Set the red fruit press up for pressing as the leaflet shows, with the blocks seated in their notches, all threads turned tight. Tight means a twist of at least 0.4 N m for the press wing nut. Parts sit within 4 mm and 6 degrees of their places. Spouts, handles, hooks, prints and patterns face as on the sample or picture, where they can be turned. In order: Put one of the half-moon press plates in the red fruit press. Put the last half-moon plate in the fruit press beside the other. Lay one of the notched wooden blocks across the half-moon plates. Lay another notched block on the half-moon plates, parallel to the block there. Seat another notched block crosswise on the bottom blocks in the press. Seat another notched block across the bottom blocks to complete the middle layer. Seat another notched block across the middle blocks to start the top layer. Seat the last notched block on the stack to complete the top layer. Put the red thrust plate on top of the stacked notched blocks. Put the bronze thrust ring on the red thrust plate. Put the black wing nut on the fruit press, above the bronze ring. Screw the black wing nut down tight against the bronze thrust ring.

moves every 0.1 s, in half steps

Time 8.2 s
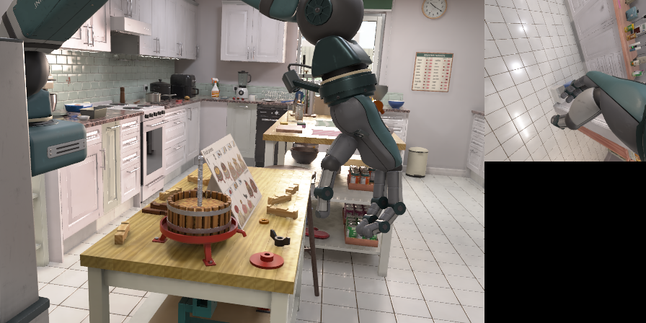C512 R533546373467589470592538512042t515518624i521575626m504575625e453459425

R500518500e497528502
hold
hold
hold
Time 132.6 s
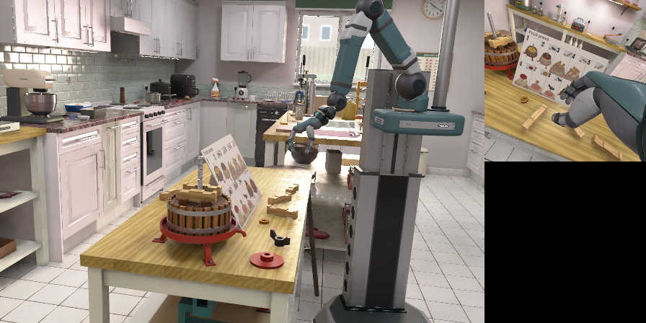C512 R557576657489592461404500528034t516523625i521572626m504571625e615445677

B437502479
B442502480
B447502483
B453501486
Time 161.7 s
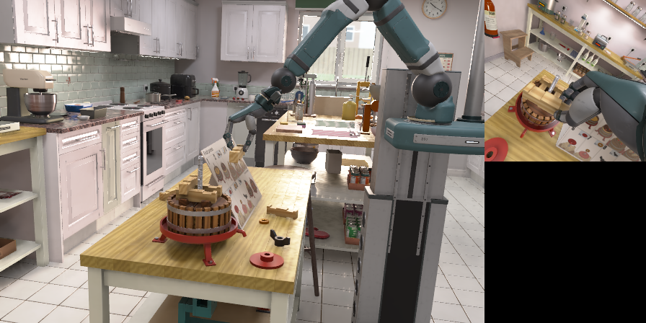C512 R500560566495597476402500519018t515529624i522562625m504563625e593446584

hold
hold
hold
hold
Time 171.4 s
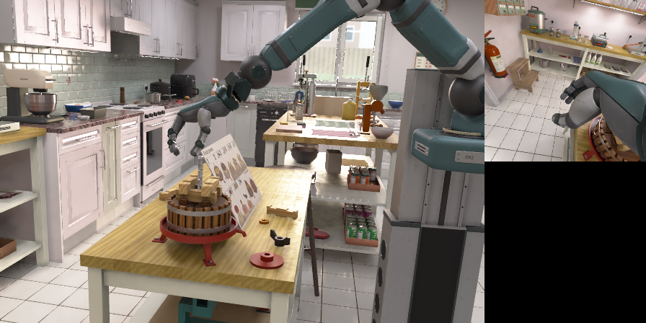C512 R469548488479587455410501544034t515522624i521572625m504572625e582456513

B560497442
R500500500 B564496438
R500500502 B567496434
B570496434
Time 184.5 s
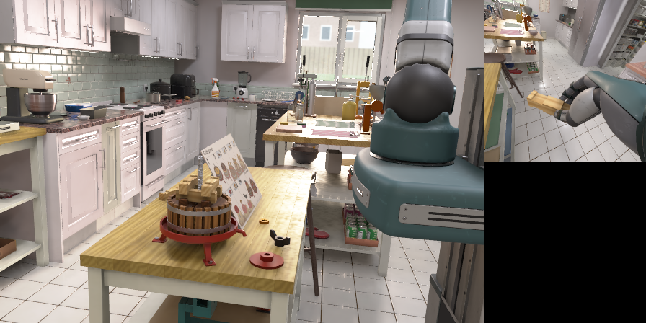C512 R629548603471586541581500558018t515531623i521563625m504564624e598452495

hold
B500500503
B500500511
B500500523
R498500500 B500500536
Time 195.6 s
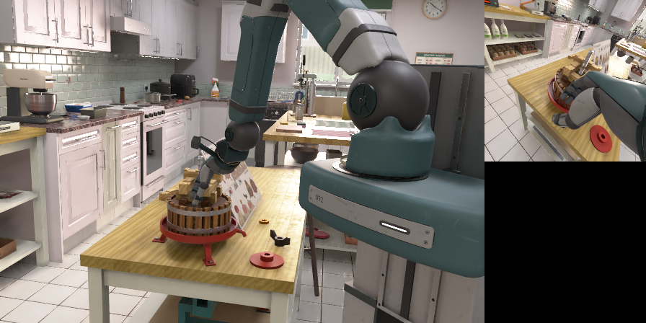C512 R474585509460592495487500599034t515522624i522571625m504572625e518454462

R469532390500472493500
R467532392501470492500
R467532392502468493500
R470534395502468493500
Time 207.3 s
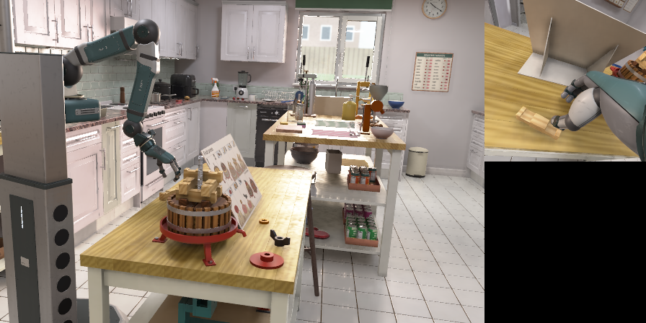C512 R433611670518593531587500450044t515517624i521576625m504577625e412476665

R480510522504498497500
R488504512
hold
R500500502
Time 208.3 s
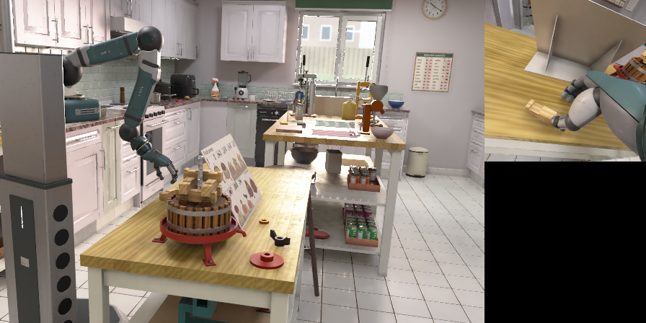C512 R430614674519592533587500451044t515517624i521576625m504577625e415483667

R502558502
R500556500
R498544500
R498528498
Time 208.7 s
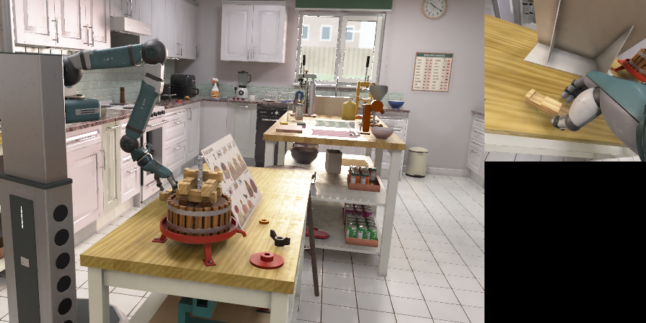C512 R430626674518592533587501451044t515517624i521576625m504577625e418494667

R500514498
hold
hold
R500500500
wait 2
Rt500512500i500489500m500488500
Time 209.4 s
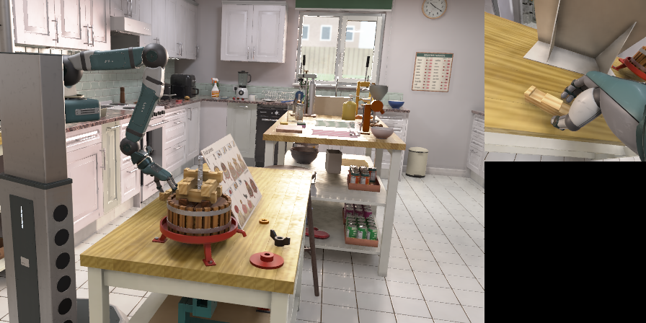C512 R430628674518592533587500451044t515517624i521576625m504577625e419496667

hold
Rt500511500i500489500m500488500
Rt500503500i500496500
Rt500497500i500496500m500499500
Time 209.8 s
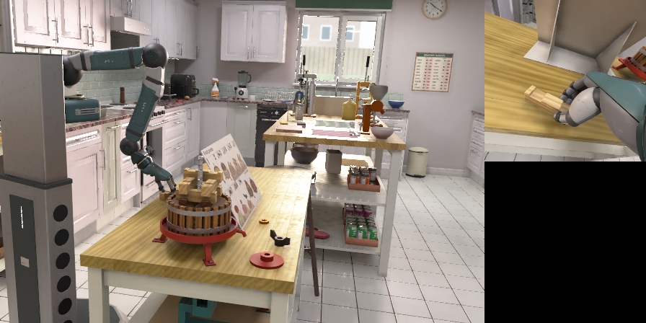C512 R430628674518592533587500451022t515527624i521565625m504564626e419496667

Rt501512497i500493498m500496498
Rt503528490i500484494m500492496
Rt505539482i499478490m501487494
Rt504536483i499478490
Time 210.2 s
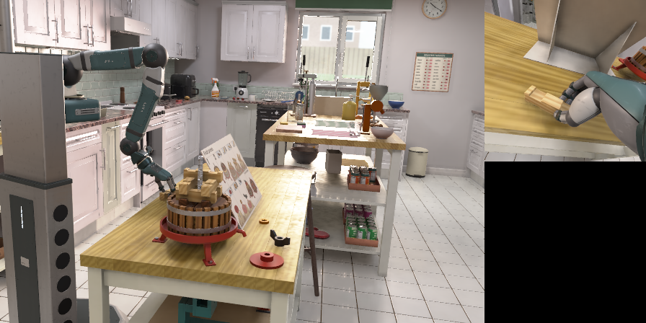C512 R430628674518592533587500451018t515529624i521563625m504563625e419496667

Rt504536483i499476489m501485494
hold
Rt504534484i499476490m500486494
Rt504532486i498479491m500487494
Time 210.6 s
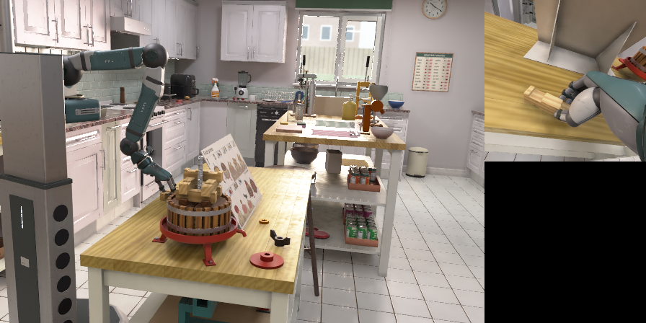C512 R430628674518592533587500451017t515530623i523562625m505563625e419496667

Rt503529488i496482493m500488495
R500498500t505526490i492485494
R500496500t505523492i495486495m500490496
R500488500t505521493i497487496
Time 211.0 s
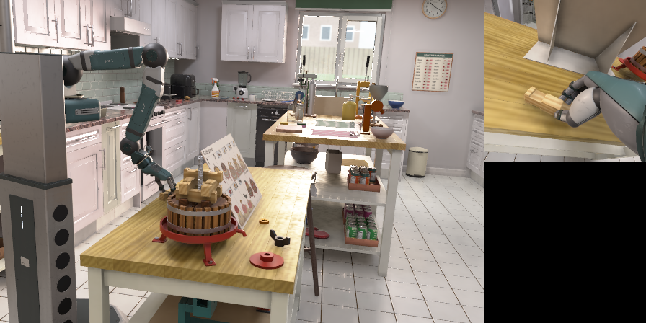C512 R430628674518592533587500451018t514530624i522563625m505563625e419496667

R500476500t504520494m500492497
R500462498500502498500
R501448494t503521493
R505436485500504500500t503522492
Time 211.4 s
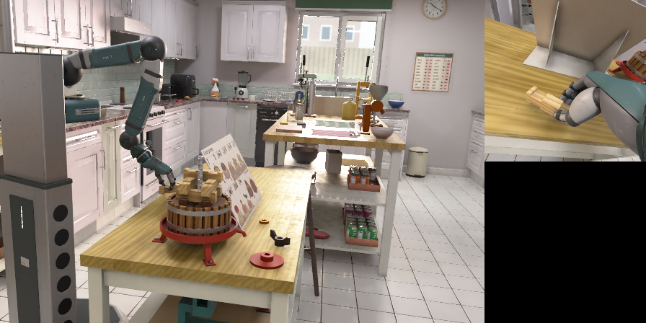C512 R430620674519592533587500450018t516529624i521563625m504562625e417488666

R510426476500508500500
R514418465500510500500t503524491i499484494m500492497
R518414456500512500500
R520412447500514500500
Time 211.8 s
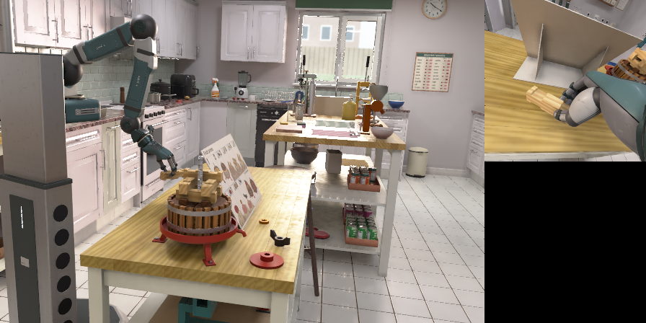C512 R433604666521592532583500445018t516530624i520563625m504562625e408469662

R524410443500516500500
R523410441500516500500
R523412441500516500500
R523412439500514500500
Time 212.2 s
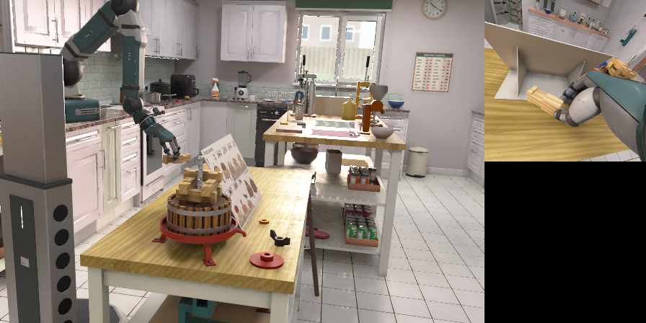C512 R438587656525592530577500436018t516530624i520563625m504562625e392450657

R525412438500514500500
R525412438500512500500
R524416443500512502500
R520424447500510500500
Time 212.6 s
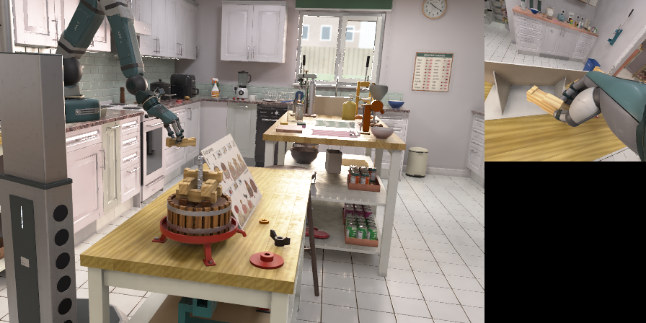C512 R443566642527592527570501428018t516530624i520563625m504562625e374438657

R516438456500508500500
R512454467500506500500
R508468478500504500500
R505480485t502524492
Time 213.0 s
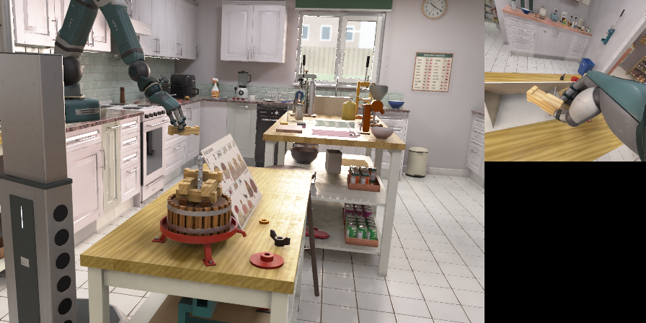C512 R446556635528592526566501425018t516530624i520563625m504562625e366434658

hold
hold
hold
Rt502522492i500485494
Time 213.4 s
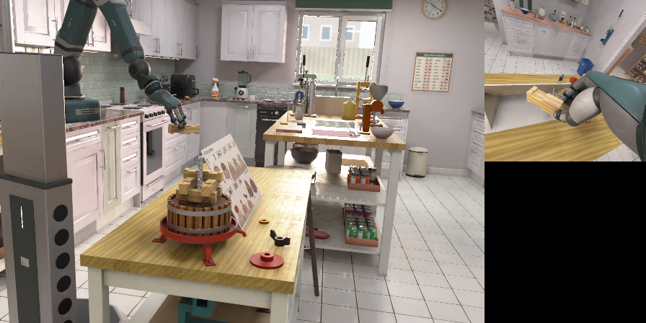C512 R447555634528592525566500425018t515529624i520563625m504562625e365434658

R500500500500500500500
Rt501521493i500486495m500493498
Rt501522492i500485495m500493497
Rt502524491i499484494m500492497
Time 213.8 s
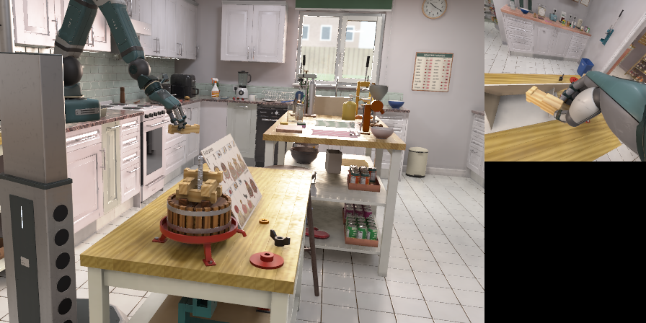C512 R447555634528592525566500425018t515529624i521563625m504563625e365434658

B498500502
B491500506
B481500513
R497498496 B471499521
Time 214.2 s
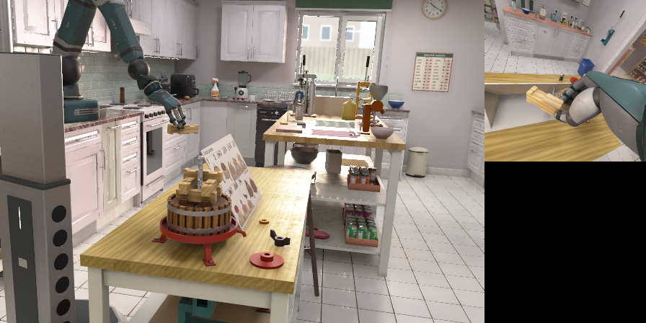C512 R445555633528593526567500426018t515530624i520563625m503563625e364434655

R497498496 B462499528
B453499532
B445498537
B440498543
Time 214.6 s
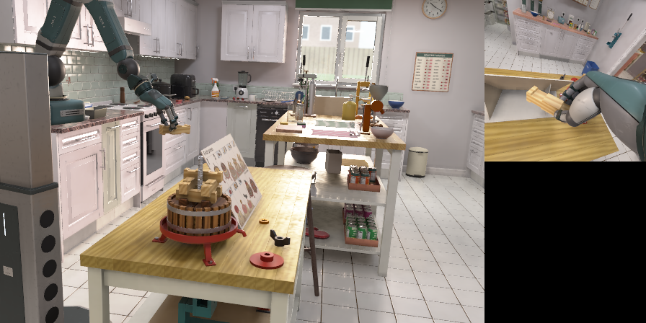C512 R439555627525593528574500433018t515530624i520563625m503563625e355434642

R498498500 B435497546
R500500502 B432497548
B430497550
B431497549
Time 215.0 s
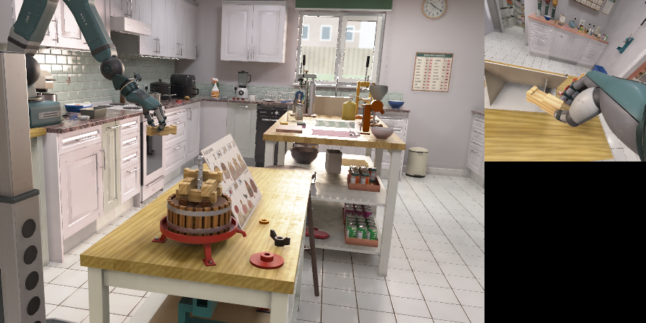C512 R429555617521592532583500444018t515530624i520563625m503563625e345434620

B432497549
B435497546
B439497542
B445498538
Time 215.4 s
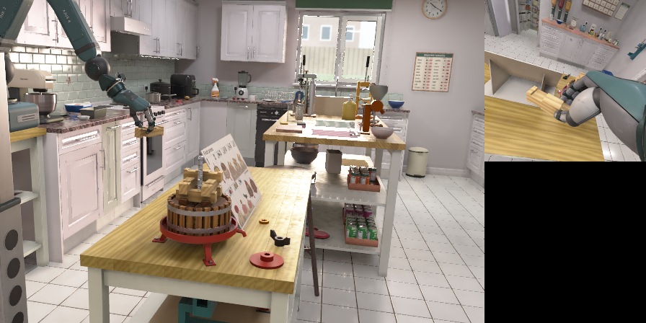C512 R422555607516592535590500456018t515530624i520563625m503563625e338434598

B452498533
B460499528
B470499521
B479499514
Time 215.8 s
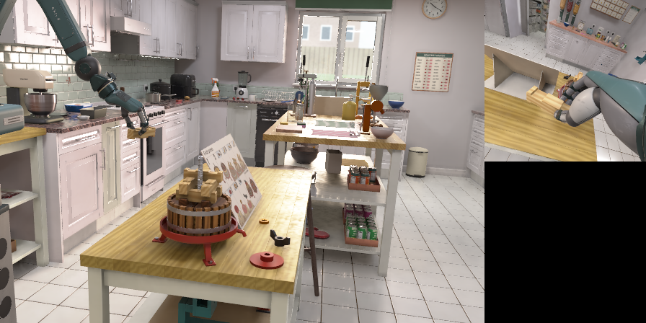C512 R418555599513592536593501464018t515530624i520563625m503563625e335434583

R501500502 B489499508
B495499504
B495499507
B489499514
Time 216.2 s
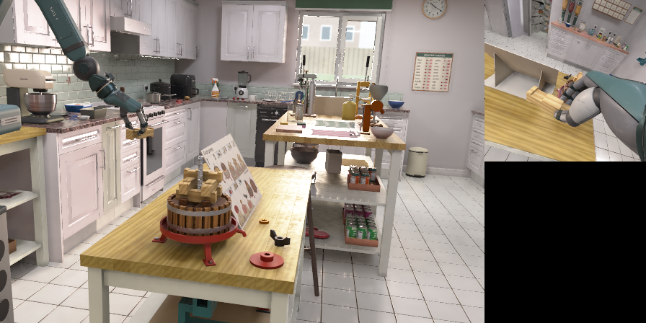C512 R417555598513593536594500465018t515530624i520563625m503563625e335434580

R499498496 B481499521
R499498496 B474499526
B469499531
B463498536
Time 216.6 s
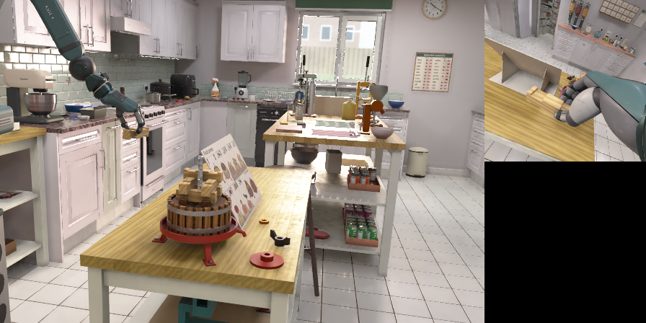C512 R414555597510592537596500473018t515530624i520563625m503563625e333434572

B458498542
B453498548
B448497553
R499500502 B443497559
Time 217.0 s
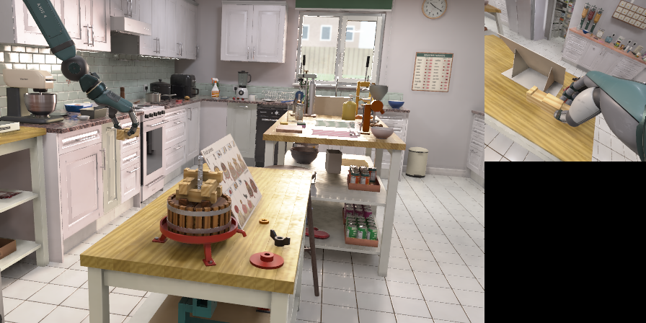C512 R410555594505592538599500485018t515530624i520563625m503563625e333434557

B440496563
B436496568
B433495571
B430495573
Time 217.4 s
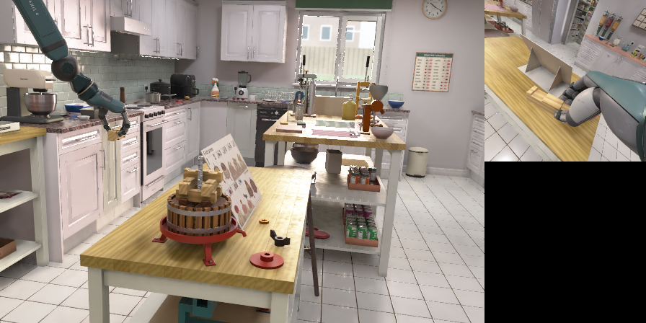C512 R404555588498592538600500505018t515530624i520563625m503563625e335434536

B429495575
B427495576
B426494578
B425494579
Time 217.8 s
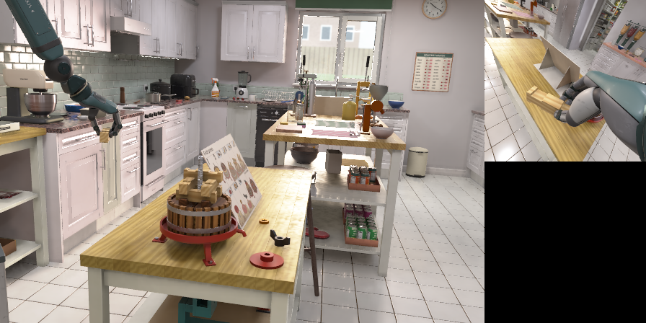C512 R398555580489592537596500528018t515530624i520563625m503563625e343434514

B425494578
R499500503 B426494576
B428494575
B429495573
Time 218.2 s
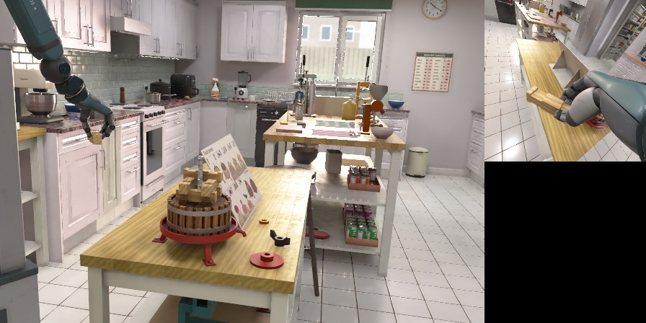C512 R394555569480592532585500553018t515530624i520563625m503563625e357434493

B431495570
B434495568
B437496564
R498500502 B440496559
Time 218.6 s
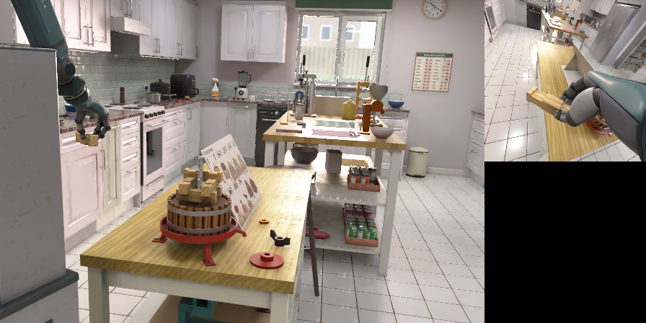C512 R393555561474592528574500568018t515530624i520563625m503563625e373434478

B445497556
B450497551
B454498545
B459498539
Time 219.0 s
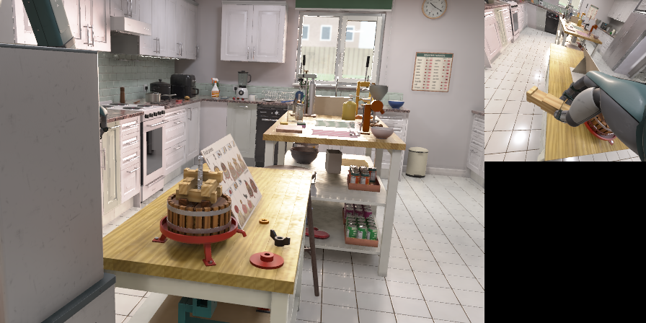C512 R393555553469592522559500580018t515530624i520563625m503563625e387434469

R500500500 B465499534
R500500500 B471499528
B476499521
B482500515
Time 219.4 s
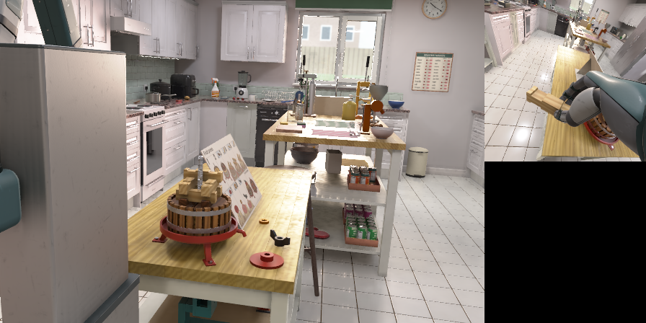C512 R395555549467592519551500586018t515530624i520563625m503563625e397434464

R500500500 B489500509
B495500505
Rt502523492 B496500504
B491500505
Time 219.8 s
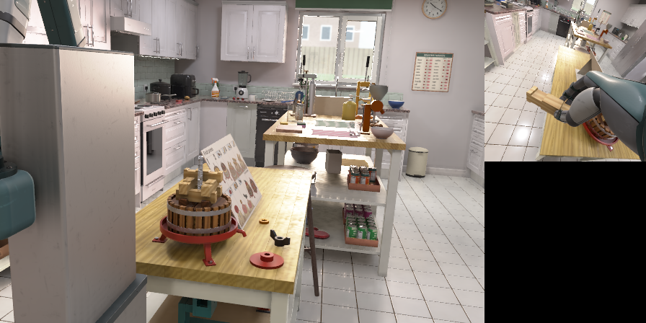C512 R396555548467592519550500587018t515530624i520563625m503563625e400434463

B482500508
B474500509
Ri500485495 B466500509
B459500510
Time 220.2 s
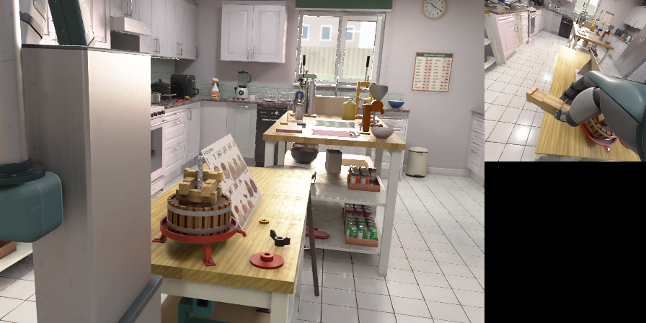C512 R402555546466592518547500588018t515530624i520563625m503563625e409434461

B452499514
B446499517
Rt501522493 B441499518
B437499519
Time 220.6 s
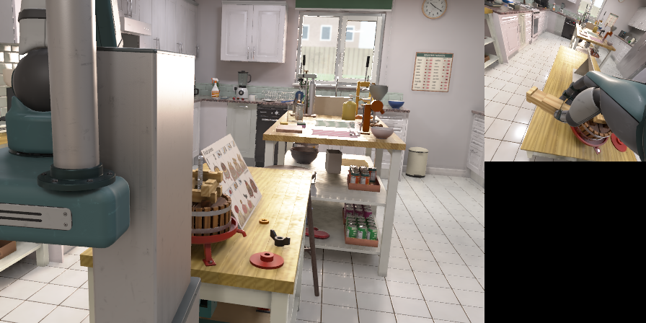C512 R418555542465592516542500591018t514530624i521563625m503563625e429434458

B433499521
B430499523
Rt503521493i500487496m501492497 B428499524
Rt503520493i500488496 B427499525
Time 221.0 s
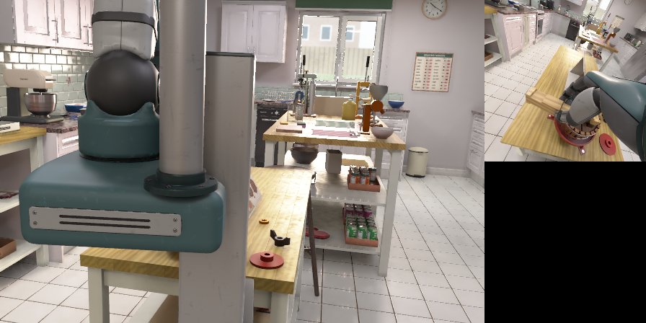C512 R440555538464592513536500593018t513529624i521563625m503563625e456434455

B428499525
B429499526
Rt503521493 B431499525
Rt503522492i499486495 B434499524
